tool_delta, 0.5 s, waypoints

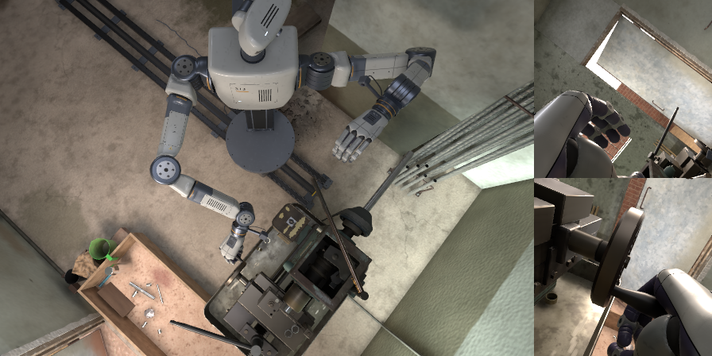R -125 1275 -101, 6 88 -47, -61 -34 -71, 0, tips 12 28 123, 20 31 96, 5 34 87, -9 30 82, -19 32 77. L 213 852 231, -37 70 -61, 65 66 37, 41, tips 15 -19 124, 21 -75 125, 4 -76 125, -12 -76 122, -27 -78 109. Camera 1408, 0 98 18, 100 0 0

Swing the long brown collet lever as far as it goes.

R485575540t500501499i499500497m500500500r500500500l501500500 L514504553481501538501t500500500i500499500m500500500r500500500l500500500
